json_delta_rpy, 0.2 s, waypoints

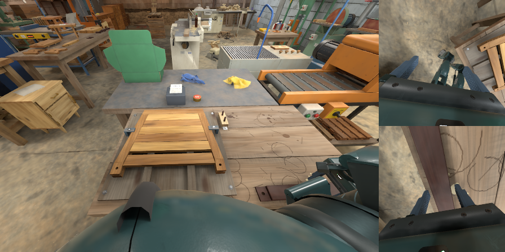R 116 -511 25, 0 1 -100, 97 -25 0, 62. L 241 359 269, 1 0 -100, 50 -87 0, 110. Base. Head -17 46. Camera 106 -24 501, 66 -20 -72, -29 -96 0

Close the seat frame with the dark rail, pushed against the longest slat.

{"right": {"position": {"x": 0.0, "y": 0.0, "z": -10.0}}, "left": {"position": {"x": 0.1, "y": 0.2, "z": -0.2}}, "base": {"forward": -0.1, "left": -0.2, "turn_left": 0.0}, "head": {"pan": 0.1, "tilt": 0.0}}
